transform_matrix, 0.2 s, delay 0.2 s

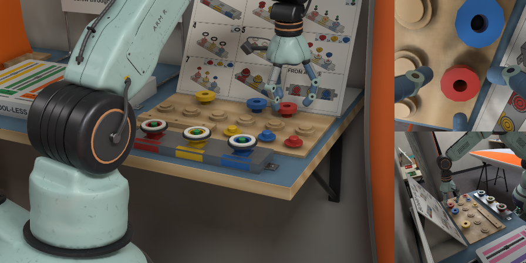R 559 69 898, 0 0 -100, 100 1 0, 66, tips 0 -41 147, 35 20 147, -36 20 147. Camera -546 -739 1431, 65 64 -41, 69 -72 -4
matrix: -0.011 1.000 -0.003 0.559 1.000 0.011 0.004 0.069 0.004 -0.003 -1.000 0.898; gripper: 0.066; thumb: 0.000 -0.041 0.147; index: 0.035 0.020 0.147; middle: -0.036 0.020 0.147

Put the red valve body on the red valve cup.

matrix: -0.012 1.000 -0.002 0.558 1.000 0.012 0.004 0.070 0.004 -0.002 -1.000 0.886; gripper: 0.051; thumb: 0.000 -0.031 0.147; index: 0.029 0.017 0.147; middle: -0.028 0.016 0.147
